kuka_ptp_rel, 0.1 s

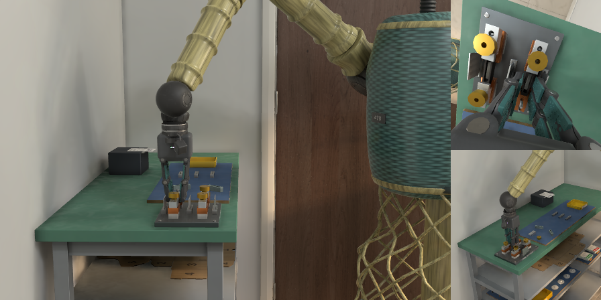R joints 129 -4 21 91 -21 -41 146, 787 -2 57, -1 0 -100, 92 -40 -1, 21. Torso joints 635. Camera 1219 1398 394, -37 -92 -16, -93 37 0

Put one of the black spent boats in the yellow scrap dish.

PTP_REL {A1 0.03, A2 0.27, A3 0.14, A4 0.14, A5 0.06, A6 0.30, A7 -0.13}
GRIP(7.8)
